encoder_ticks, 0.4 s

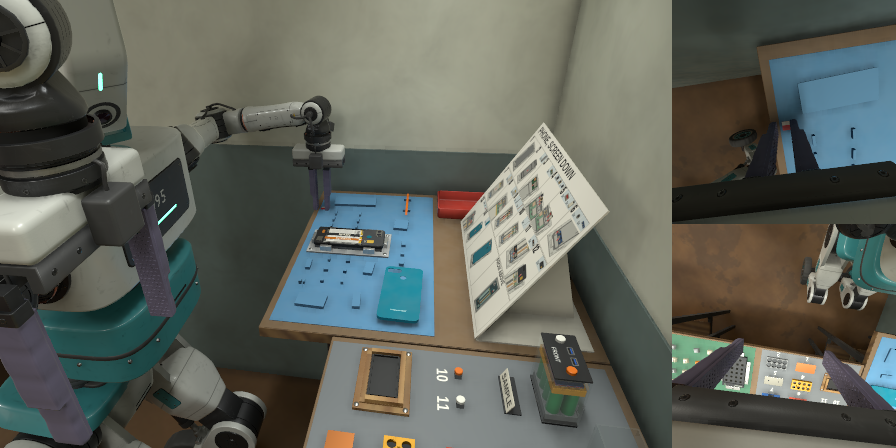R joints 10 134 22 108 -37 101 -152, 292 -330 285, 0 0 -100, 0 100 0, 128. L joints 125 102 -116 114 -93 101 101, 310 499 12, 1 0 -100, 100 -4 1, 20. Torso joints 247. Base. Camera 522 -582 568, -14 86 -49, 99 14 -3
2161,3575,2296,3274,1627,3198,323,128,3474,3209,730,3346,992,3192,3202,20,247,0,0,2048

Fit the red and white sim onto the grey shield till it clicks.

2162,3573,2295,3279,1625,3195,325,128,3507,3227,716,3356,987,3217,3195,20,249,0,0,2048
